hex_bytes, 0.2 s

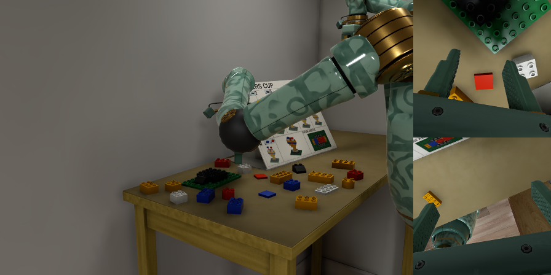R 535 0 1380, 0 100 0, 81 0 58, 110. L 86 267 1050, 0 100 0, 8 0 100, 51. Base. Camera 1134, 0 19 98, 100 2 0

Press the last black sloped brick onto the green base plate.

8008008008008008000006E98838028018079DE888800800800
